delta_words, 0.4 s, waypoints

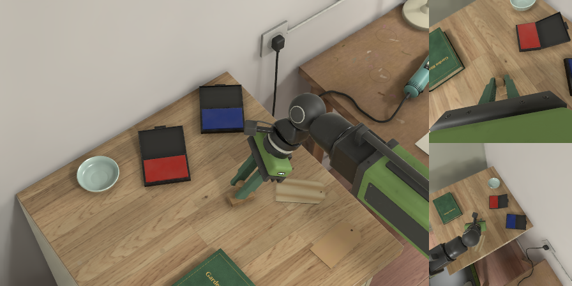R 45 1310 800, -50 86 -15, -28 0 96, 24. Camera 1359, -1 82 57, 100 1 0

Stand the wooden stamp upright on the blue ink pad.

R up 12 close 10
